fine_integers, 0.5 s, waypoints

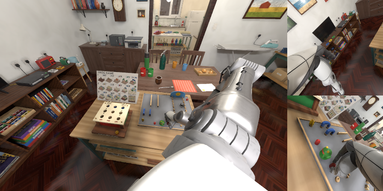R 301 -494 32, -3 -8 -100, 94 -33 0, 5, tips 16 34 134, 17 64 136, 7 47 80, -11 43 71. L 353 418 492, -1 0 -100, -97 -26 1, 104, tips 9 10 133, 25 -112 135, 6 -113 135, -11 -113 131. Base. Head -42 42. Camera 114 -56 720, 55 -50 -67, -67 -74 0
30138,-49426,3204,25155,17894,-1072,529,1578,3374,13420,1710,6355,13552,690,4692,7994,-1109,4336,7130,35279,41839,49238,24876,-19131,-71,10370,877,991,13309,2490,-11246,13485,648,-11256,13531,-1138,-11320,13130,0,0,0,-7333,7345

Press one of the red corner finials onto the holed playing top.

30129,-49433,3222,25212,17775,-1066,0,2046,7168,11587,2422,2833,11600,697,4712,7332,-1109,4340,6573,35316,41907,49191,24826,-19200,-52,10370,877,990,13309,2491,-11247,13484,648,-11254,13532,-1139,-11320,13130,6,-28,6,-7329,7344
